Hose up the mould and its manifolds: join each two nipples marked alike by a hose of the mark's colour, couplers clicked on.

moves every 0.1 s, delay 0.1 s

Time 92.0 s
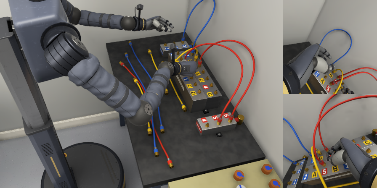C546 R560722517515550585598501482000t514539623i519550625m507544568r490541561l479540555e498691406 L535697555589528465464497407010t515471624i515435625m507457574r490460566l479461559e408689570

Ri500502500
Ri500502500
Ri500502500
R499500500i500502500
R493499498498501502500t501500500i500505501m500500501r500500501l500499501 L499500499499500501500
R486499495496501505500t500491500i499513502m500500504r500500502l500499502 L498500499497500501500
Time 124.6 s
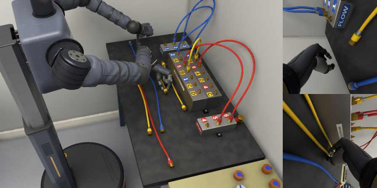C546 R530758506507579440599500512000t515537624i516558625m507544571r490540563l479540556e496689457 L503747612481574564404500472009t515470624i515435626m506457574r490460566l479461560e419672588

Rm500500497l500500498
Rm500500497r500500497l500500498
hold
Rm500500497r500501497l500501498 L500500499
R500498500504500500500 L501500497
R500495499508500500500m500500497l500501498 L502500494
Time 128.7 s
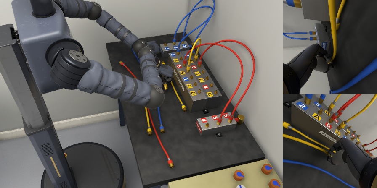C546 R530750509501600497599500512000t515537624i516559625m507545562r490542556l478542551e510691427 L512758581481573565404500471001t515466624i516444625m506457570r490460562l479461556e434684576

R500499500501500500500 L500498499m500499498r500499498l500499499
R501495500502501500500 L501489497498499498500
R501490500504501500500 L502478494496497495500
R503483499506501500500 L503468491494494492500e497488509
R506478498507502500500 L504463489492493490500t500494498i501506498e498486510
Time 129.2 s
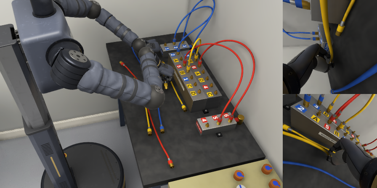C546 R530747509500600500599500511000t515537624i516559625m507545562r490542556l478542551e510691425 L513753580482576563405503469002t515466624i516444625m506456567r490459560l479459554e433683577

R510474498508503500500 L506462488491492490500t500493498i501507498m500500499l500500499
R512473497509503499500 L506463488490492489500t500492498i501509498m500500498r499499498
R513472496510502499500 L506466489490491488500t501491498i502510497m500500497l500500498
R513472496509502500500e507490484 L506469489490491488500t501489497i502511496m500500497r500499498l500499498
R514473496509503500500e507489486 L506471487490492489500t501487496i502512495r500499498
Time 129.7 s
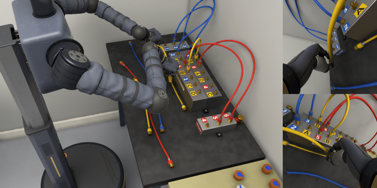C546 R536734508502599516600497506000t515537624i516559625m507545562r490542556l478542551e513688417 L516734573491588546413516454001t515466624i516445626m506455565r490458558l479459553e431677581

R515475495509503500500 L506473488490492489500
R516477495509502499500 L507475488490491488500m500500499l500500499
R516479495509502499500 L507478488490491488500
R516481494509503500500 L506481487490492488500
R516483494509503500500 L506483486490492488500e503501498
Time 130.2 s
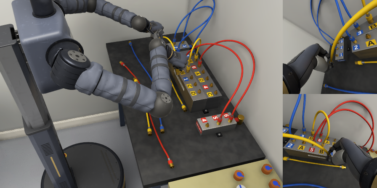C546 R545720506503594533600496501000t515537624i516559625m507545562r490542556l478542551e516684409 L520720566507596528427524436001t515466624i516444626m507455563r490457556l478458551e431677582

R517486495510503499500 L507485486490491489500
R517488495510503499500 L507487486490491489500
R517490495509502500500 L507489486491492488500
R517492494509502500500 L507491487491492488500
R516493495509503499500 L506493487490492488500
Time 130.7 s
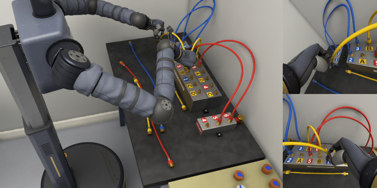C546 R554712504506587549600496495000t515537624i516559625m507545562r490542556l478542551e516683402 L525712558526596512444525421001t515466624i516444626m507455563r490457556l478458551e433679579

R516494495509503499500e498499489 L506494487490491488500
R516495495510502500500 L507495487490491488500
R516497495509503500500 L507497487490492488500
R515499497509503499500 L508498488490492488500
R515499500510503499500 L510499489490492488500e504510490
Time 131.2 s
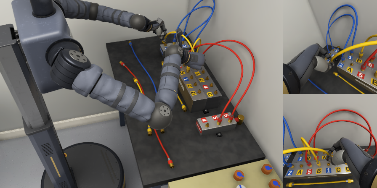C546 R563709502509577563599498489000t515537624i516559625m507545562r490542556l478542551e514684397 L530709550546589500463519409001t515466624i516444626m507455563r490457556l478458551e434685575

R516501502509503500500 L512501490490492488500e506510489
R517503507509502500500 L517503490490491488500e508512486
R519507514509502499500 L525508491490491488500
R521513520509503499500 L532514492491492489500
R517521522507502500500 L532520495493494491500
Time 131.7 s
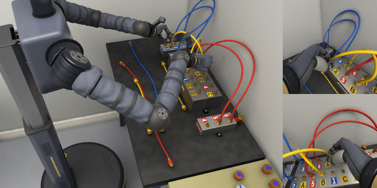C546 R573710506512565575599499484000t515537624i516559625m507545562r490542556l478542551e512688399 L540709544566575494482507402001t515466624i516444626m507455563r490457556l478458551e438692567

R512525520505502500500 L527525497495496494500
R507523514e496508518 L516524499497498497500e506505488
R502518507 L507518500499499498500
R500509502 L502509500
hold
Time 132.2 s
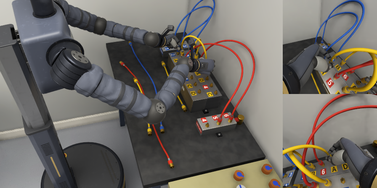C546 R580721515515559580598500482000t515537624i516559625m507545562r490542556l478542551e510693410 L552721543574567493490500401001t515466624i516444626m507455563r490457556l478458551e443696558

hold
R500500500
L500500500500500501500
R499501500498500501500 L500500501500500503500
R499503500497500502500 L501500501501500505500
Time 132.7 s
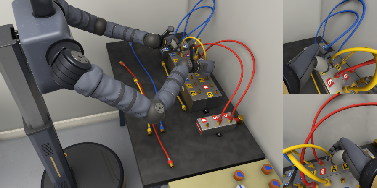C546 R579722515515559579598500482000t515537624i516559625m507545562r490542556l478542551e510694410 L552722543573568493490500401001t515466624i516444626m507455563r490457556l478458551e443697558

L501501501501500506500
R500501500499500501500 L501501501500500507500
L501501501500500507500
L501501500501500506500
R499501500 L501502500
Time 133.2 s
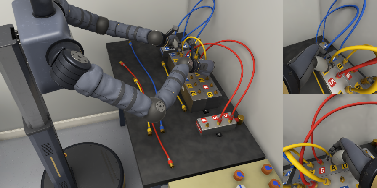C546 R579723515513562578598502482000t515537624i516559625m507545562r490542556l478542551e510693411 L553723543565576493490500401001t515466624i516444626m507455563r490457556l478458551e446694557

R500503500 L500503501500500501500
R500505500 L499505500
R500505500 L500505500
R500506499 L500506500
R500508499 L500508500
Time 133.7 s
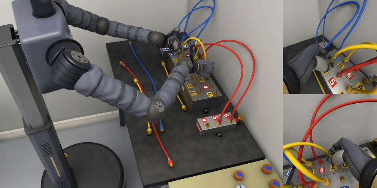C546 R579725515513561578598502482000t515537624i516559625m507545562r490542556l478542551e510693412 L553725543563577493490500401001t515466624i516445625m507455563r490457556l478458551e447694556

R500508500
hold
L501505501
hold
R500507499t501514495i502487496r500501500 Lt501486496i502514495
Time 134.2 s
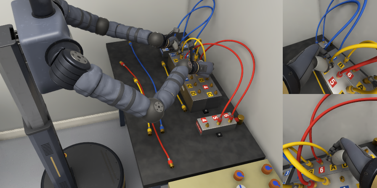C546 R579726515514561578598502482000t516537624i516559625m507545562r490542556l478542551e509694412 L553726543564577493490500401001t515466624i516445625m507455563r490457556l478458551e447695555

R500511499t501515495 L501509500i502515495
R501516499i502486495 L501515501t501485495
R501520499 L501519500i503515494e499502498
R501522500 L501522500
R501524500 L501522500
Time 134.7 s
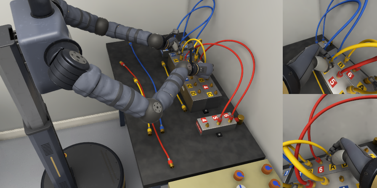C546 R579727515514560579598501482000t518538624i516559625m507545562r490543556l478542551e508695412 L553728543565576494490501401000t517466624i517445626m507455563r490457556l478458551e447695555

R501526500 L502523500
hold
L503523500
R502522501
hold
R502520501 L502521500
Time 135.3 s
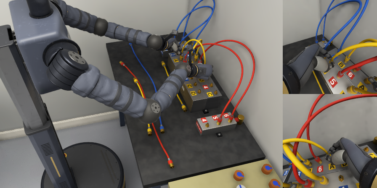C546 R579728514515559579598500482000t519538624i517559625m507545562r490543556l478542551e508696413 L552728543566575494490501401000t518466624i518445625m507455563r490457556l478458551e447695555

R501513501497500503500 L501514500
R500506501t498514495e503496496 L500506501
R500502500t498509497i501490497m500500502r500499502l500499501 L500502501t498490497i500510496m500500502r500500502l500501501
R500499499t498499499i500499499m500499507r501496504l501498505 L499499501t498498499i499499499m500501507r500502506l500501503
R499494492t498492500i499505500m500500507r500498508l501499506 L492491501t498504500i498492500m500502508r500502505l501503506
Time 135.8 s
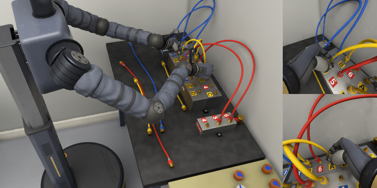C546 R579728514514561578598501482000t517538625i517559625m507545564r490542557l478541551e509695411 L552728543564577493490500401001t517466624i517445625m507456564r490458557l478459552e446695555

R497487485t497492500i498505500m499499509r500499507l501498507 L485481502501500501500t499505500i498491500m500500505r500502507l501502507
R495481480498499500500t498493500 L482468502501501502500t499505500m500500502e495490516
R494480478496498500500t499497500r500500502 L483459502501501503500t500502500i499497500m500500502r500500502e499485517
R495481477494498499500r500500501l500500501 L484454504502502505500m500500502r500500501e503482515
R494482477492498499500m500500501r500500501 L485454506503503507500m500500502r500500501e504480514
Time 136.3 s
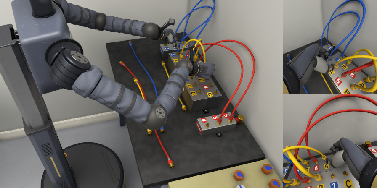C546 R577720505513565575599500483010t515529624i515564625m506543574r490540565l479539559e510691402 L544712545560579494489501401010t515471624i515436625m507457572r490460565l479461559e444692562

R490484474488496499500 L481463509504504510500m500500502e502480515
R486487470484495498500 L476476513506505512500e497482516
R484492468483495498500 L473490517506505513500e490488517
R483496469483495498500 L472502518506505513500e486493517
R483502469482494498500 L473513519506505513500e483496516
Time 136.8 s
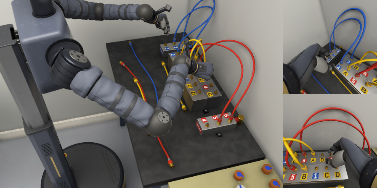C546 R570714488511582556599493491010t515529624i515564625m506543574r490540566l479539560e513682388 L531699551542591498479507402009t515471624i515435625m507457574r490460566l479461559e443682570

R484507470482494498500 L474520519506505513500
R485511471483495498500 L475526517505505512500
R486513474484495499500 L476530515505504511500
R488512479487496499500 L481528512504503510500
R491510485490497499500 L487523509503503508500
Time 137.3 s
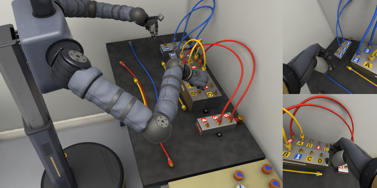C546 R562719471510595529599488504010t515529624i515564625m506543574r490540566l479539560e512676378 L516712561521598505469511406009t515471624i515435625m507457574r490460566l479461559e432682578

R496507492494498499500 L493514505
hold
R500500500
hold
B500500499
R500500500 B500500489
B500500472
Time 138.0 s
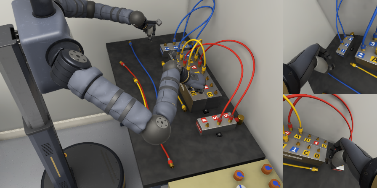C546 R560721468511597522599487507010t515529624i515564625m506543574r490540566l479539560e511675376 L513717563516599506466511407009t515471624i515435625m507457574r490460566l479461559e429684579

R500500498 B500500455
R501501496 L501499497 B500500448
B500500452
B500500464
B500500483
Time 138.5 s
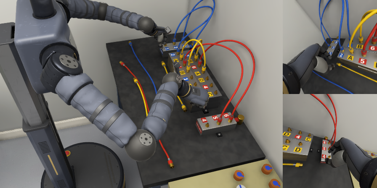C546 R561721443514597520599487492010t515529624i515564625m506543574r490540566l479539560e497675360 L529717544516599504452511413009t515471624i515435625m507457574r490460566l479461559e448684573

R499499505 L498501504500500500500
hold
hold
hold
R500500498
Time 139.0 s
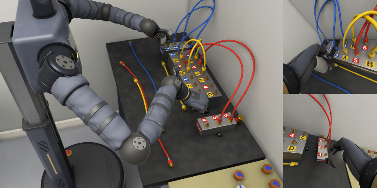C546 R560721439515597520599487489010t515529624i515564625m506543574r490540566l479539560e495675358 L531717541516599503450511414009t515471624i515435625m507457574r490460566l479461559e451684572

hold
hold
R496499497497499500500 L493501503499503502500
R492499491493498500500 L484502505498507505500
R487498486489497501500 L475503507497509508500
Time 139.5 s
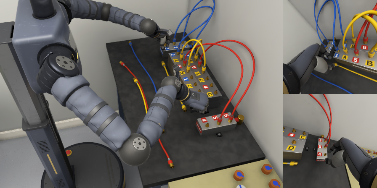C546 R559721438514597518599487490010t515529624i515564625m506543574r490540566l479539560e495675357 L530717541515599502448510415009t515471624i515435625m507457574r490460566l479461559e450683573

R483498482485496501500 L468505509498511510500
R480500479483495501500 L464507513500512511500
R479502477483495501500 L462509514503512511500
R479506476483495502500 L462510514508511511500
R479508476483495502500 L462512514512509511500e482490512
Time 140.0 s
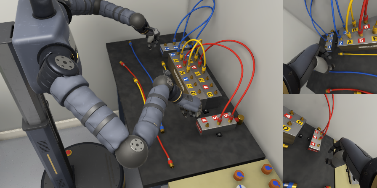C546 R550721427513599492599487501010t515529624i515564625m506543574r490540566l479539560e493672353 L512720547497600501431498428009t515471624i515435625m507457574r490460566l479461559e436680583

R480511476484496501500 L465513513514506511500
R481514478485496501500 L467515511515505510500
R482517479485496501500e496499496 L468518507515504509500
R482518480485496501500 L470520505515502509500
R485518483487497501500 L476519502513501508500
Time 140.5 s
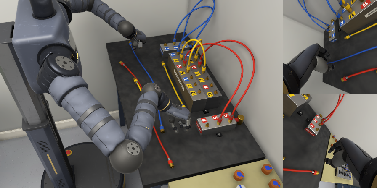C546 R539727413513592464599491513010t515529624i515564625m506543574r490540566l479539560e489671349 L491728554479594528422501437009t515471624i515435625m507457574r490460566l479461559e429678586

R488519486490497501500 L481517499510501507500
R489518488491497501500 L483517496508501507500e510503495
R489520488490498501500 L483520496508500507500e526487497
R489526488489498501500 L483525495508499508500e538480494
R489529488489497501500 L484527495507499508500e538485489
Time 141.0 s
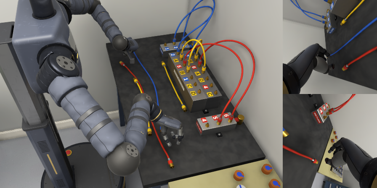C546 R532737404515583446598496520010t515529624i515564625m506543574r490540566l479539560e487674349 L479738554467583546421503439009t515471624i515435625m507457574r490460566l479461559e435679584

R492528491491497501500 L489525496506500507500e526497488
R495523495494498500500 L493522498504500505500e512507490
R497513499497499500500 L496514499
hold
R500500500
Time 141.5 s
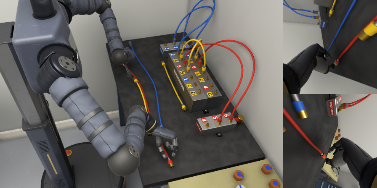C546 R529750399516574435597500525010t515529624i515564625m506543574r490540566l479539560e487679352 L474750553459574553421500438009t515471624i515435625m507457574r490460566l479461559e447678579

hold
hold
hold
R501504501499499500500 L500504500501498501500
R501509501498499499500 L501509501501496501500
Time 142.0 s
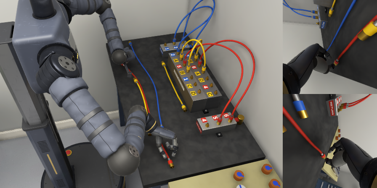C546 R529750399516574435597500525010t515529624i515564625m506543574r490540566l479539560e487679352 L474750553459575553421500438009t515471624i515435625m507457574r490460566l479461559e447678579

R501513500 L502512501501496501500
R500514500499499500500 L501514501
R500513500 L500512500500499500500
R500510499 L500509500
R500506500 L500506500
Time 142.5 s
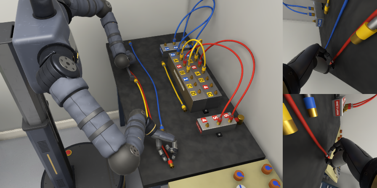C546 R529757399518572433597500526010t515529624i515564625m506543574r490540566l479539560e487683354 L474756553455573551425500434009t515471624i515435625m507457574r490460566l479461559e447682576

R500503500 L500504500
hold
hold
R500500500t500504500i500496500 Lt500497500i500504500
Rt500505500i500495500 Lt500496500
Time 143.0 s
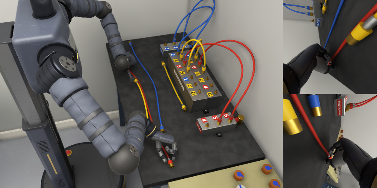C546 R529758399518572433597500526010t515529624i515564625m506543574r490540566l479539560e487683355 L474758553455573551425500434009t515471624i515435625m507457574r490460566l479461559e447683575

Rt501505500i501495500 Lt500496500i501505500
Rt501505500i501494500 Lt500496500i501505500
Rt500504500i501494500 Lt500496500i501505500
Rt500505500i501493500 Lt500496500i501506500
Rt500502499i501495498 Lt500501500
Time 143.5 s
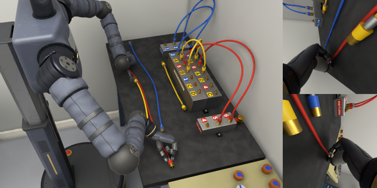C546 R529758399518572434597500526001t515535625i516559627m506543574r490540566l479539560e487683355 L474758553455573551425500434001t515465624i516441626m507457574r490460566l479461559e447683575

Rt500506498i501492497m500500498r500500499l500500499 Lt500497499i501506498
Rt501511496i502488495m500500497r500500497l501500497 Lt501492497i502510496m500500497r500500498l500499498
Rt501509497i501491497m500500497 Lt502487496i502511495r500500497l501500497
Rt501510497i502489496m500500497r500500497l501501497 Lt501488496m500500497r500500497l501499497
Rt501508498i502490497m500500497r500500497l501500497 Li502512496m500500497r500500497l501499498
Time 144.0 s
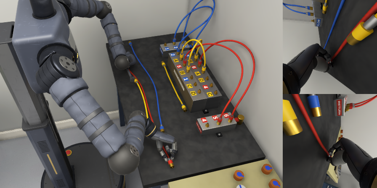C546 R529758399518572433597500526000t515536624i516557626m506544572r490540563l479539557e487683355 L474758553455573551425500434000t515464624i516443625m507457572r490460564l479461557e447683575

Rt501510497i502489496m500500497l500500498 Lm500500497r500500497l500500498
Rt501511497i502488496m500500497r500500497l500500498 Lm500500497r500500497l500500498
Rt501512496i502487495m500500497l500500498
R500499500m500500497r500501497l500501498 L500499500m500500497r500499497l500499498
R500489499502500500500m500500497l500501498 L500489499499502499500
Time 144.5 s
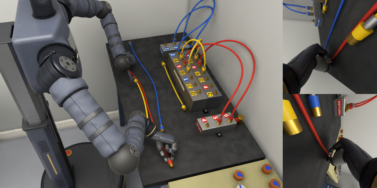C546 R529758399518572433597500526000t515536624i516557626m506544567r490540559l479540553e487683355 L474758553455573551425500434000t515464624i516443626m507457568r490460560l479460554e447683575

R501476499505500500500t501510497i502489496m500500497r500501498 L501477499497505498500t501491497i501511496m500500497r500499498l500499498
R502464498507500500500t500507498i501493498m500501498r500501499l500501499e497476481 L503465497495507496500t500495499i500507498m500499498e495477516
R504455496509500500500t500506498m500501500r499502500l500501500e494470477 L505457494494508494500r499498499e495473517
R506450495511500500500t500507498i501492498e489467474 L509452492492508494500t500493498m500499500r499499500e493472516
R508449494512500500500t501509498i502490497e485465474 L513451489491507494500t501491498i502509497e492474516
